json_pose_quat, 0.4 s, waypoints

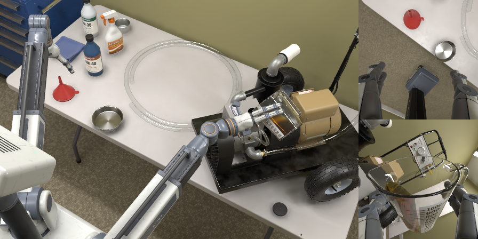R 752 -378 471, 77 -64 6, -30 -27 92, 112, tips 0 -69 145, 12 61 147, -12 59 147. L 581 514 356, 0 0 -100, 54 -84 0, 126, tips 0 75 145, 12 -74 147, -12 -74 147. Camera -203 -505 1554, 55 29 -79, 50 -86 4
{"right": {"position": [0.752, -0.378, 0.471], "rotation": [0.584, 0.666, 0.160, 0.435], "gripper": 0.112, "thumb": [0.000, -0.069, 0.145], "index": [0.012, 0.061, 0.147], "middle": [-0.012, 0.059, 0.147]}, "left": {"position": [0.581, 0.514, 0.356], "rotation": [0.001, 0.959, 0.282, -0.001], "gripper": 0.126, "thumb": [0.000, 0.075, 0.145], "index": [0.012, -0.074, 0.147], "middle": [-0.012, -0.074, 0.147]}}

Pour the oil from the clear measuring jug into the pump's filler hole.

{"right": {"position": [0.753, -0.377, 0.473], "rotation": [0.598, 0.655, 0.172, 0.428], "gripper": 0.097, "thumb": [0.000, -0.036, 0.149], "index": [0.012, 0.033, 0.148], "middle": [-0.012, 0.030, 0.148]}, "left": {"position": [0.580, 0.514, 0.356]}}
